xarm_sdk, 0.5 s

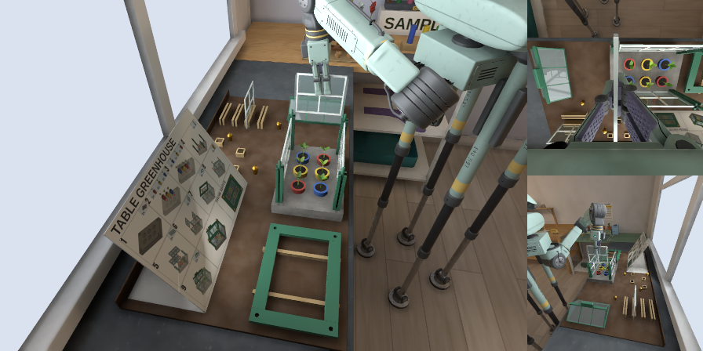R 512 -104 276, -15 9 -98, 50 86 0, 3. Base. Camera 939 649 750, -22 -69 -69, -94 33 -2
arm.set_servo_cartesian([511.9, -103.8, 276.2, 179.9, -10.0, 149.8])
arm.set_gripper_position(22)
base.move(0.0, 0.0, 0.0)

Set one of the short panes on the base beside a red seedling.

arm.set_servo_cartesian([511.6, -104.0, 255.9, 180.0, -9.9, 149.8])
arm.set_gripper_position(0)
